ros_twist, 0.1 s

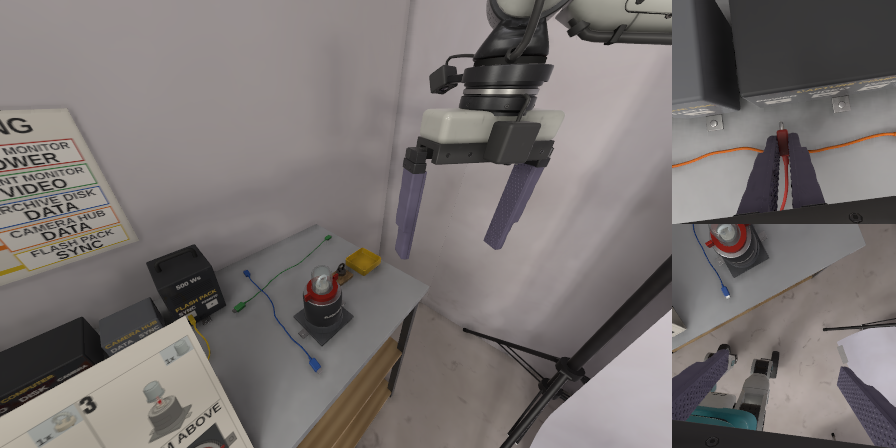R 387 -211 1210, 0 0 -100, 0 -100 0, 128. L 358 619 853, 22 16 -96, 59 -81 0, 12. Base. Camera 159 -14 1392, 85 -13 -51, -16 -99 0

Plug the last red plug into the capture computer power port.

right_twist: {linear: {x: 0.000, y: 0.000, z: 0.000}, angular: {x: 0.00, y: 0.00, z: 0.00}}
right_gripper: {position: 0.128}
left_twist: {linear: {x: 0.007, y: -0.001, z: -0.002}, angular: {x: 0.00, y: 0.00, z: 0.00}}
left_gripper: {position: 0.000}
cmd_vel: {linear: {x: 0.000, y: 0.000}, angular: {z: 0.00}}
